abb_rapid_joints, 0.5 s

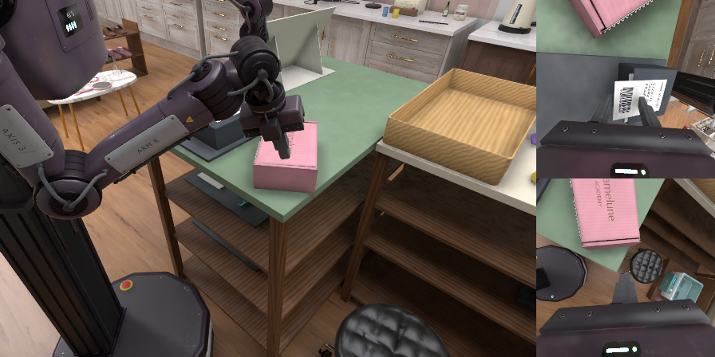R joints 5 -8 -17 114 1 -102 -64, 489 -56 171, 29 20 -94, 95 -21 25, 0. L joints 99 63 -127 96 -68 25 -107, 376 324 97, -31 -29 -91, -66 -62 42, 46. Torso joints 848. Base. Camera 417 -625 544, 6 79 -61, 100 -6 1
T_ROB_R: MoveAbsJ [5.5,-7.8,-17.1,114.3,1.4,-101.9,-64.0], vmax, fine, tool0;
T_ROB_R: g_MoveTo 0.0;
T_ROB_L: MoveAbsJ [98.8,63.4,-126.6,95.8,-68.3,24.9,-106.9], vmax, fine, tool0;
T_ROB_L: g_MoveTo 45.9;
Set_torso [848.5];
Set_base [0.0,0.0,0.0];

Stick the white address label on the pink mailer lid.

T_ROB_L: MoveAbsJ [100.7,64.8,-125.8,98.2,-70.3,24.7,-106.1], vmax, fine, tool0;
Set_base [0.0,-0.1,0.0];
